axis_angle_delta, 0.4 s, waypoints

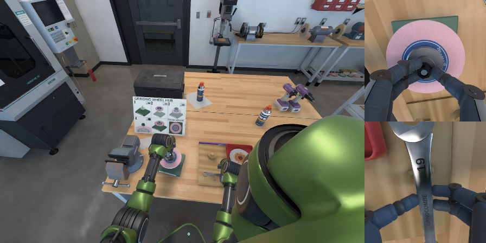R 270 -422 961, -6 3 -100, -82 57 7, 16, tips 0 -17 129, 12 16 130, -12 16 130. L 528 -187 1044, -3 3 -100, 59 -80 -4, 15, tips 0 18 145, 12 -13 147, -12 -15 147. Base. Camera 101 -41 1836, 59 -33 -74, -49 -87 0

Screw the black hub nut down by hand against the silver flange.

right position: 0.0 -0.1 0.1; rotation: 0.39 0.81 0.44 0.1; gripper: 0.1; thumb: 0.0 0.4 -0.2; index: 0.0 -0.4 -0.2; middle: 0.0 -0.3 -0.1
left position: -0.2 -0.1 0.0; rotation: 0.01 0.00 -1.00 47.0; gripper: 0.0; thumb: 0.0 -0.6 -0.2; index: 0.0 0.4 -0.2; middle: 0.0 0.4 -0.1
base: 0.0 0.0 0.0
